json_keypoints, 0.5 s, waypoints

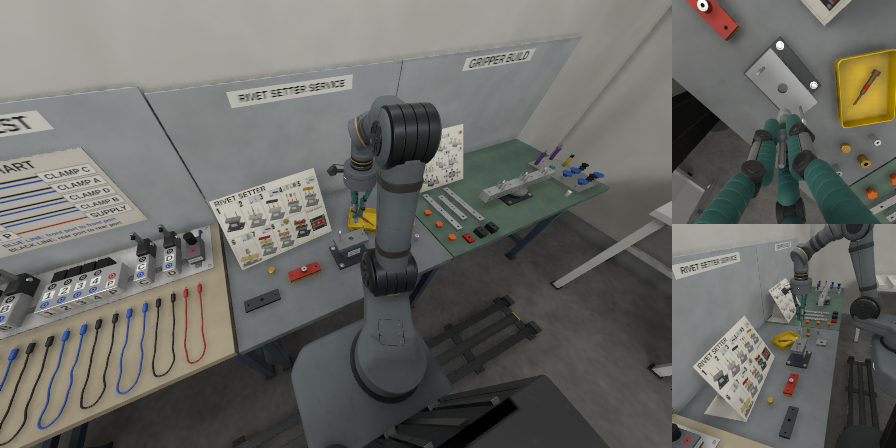R 483 -146 255, 0 0 -100, 100 1 0, 11. Camera 11 139 822, 60 -26 -75, -40 -92 0
{"arm": {"points": [482.9, -145.1, 375.3, 467.4, -145.8, 255.4, 498.0, -145.4, 255.3]}}

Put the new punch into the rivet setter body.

{"arm": {"points": [489.5, -135.1, 300.2, 479.9, -135.3, 180.2, 499.9, -135.0, 180.3]}}
